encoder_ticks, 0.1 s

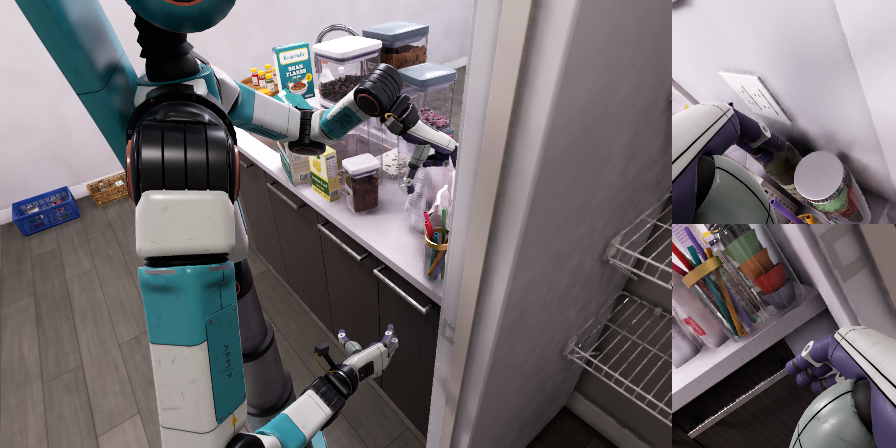R joints -16 36 -49 88 -138 -28 -125, 266 -61 902, 27 91 -31, 96 -28 0, 93, tips 15 -10 122, 21 103 119, 3 105 123, -12 105 119, -29 102 98. L joints 47 23 -51 123 33 -97 55, 450 -16 1228, -3 -15 -99, -97 25 -1, 90, tips 15 5 122, 23 -99 121, 6 -100 123, -8 -32 79, -18 -32 71. Torso joints 659. Camera 72 -610 1650, 21 78 -59, 94 -32 -9
1867,2455,1495,3047,480,1731,630,93,15,-10,122,21,103,119,3,105,123,-12,105,119,-29,102,98,2585,2314,1471,3450,2423,946,2676,90,15,5,122,23,-99,121,6,-100,123,-8,-32,79,-18,-32,71,659

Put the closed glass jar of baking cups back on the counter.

1865,2455,1496,3047,480,1730,629,93,15,-10,122,21,103,119,4,105,123,-13,105,119,-29,102,98,2586,2314,1472,3452,2425,943,2677,90,15,5,122,24,-100,121,6,-101,123,-8,-32,78,-18,-32,71,659
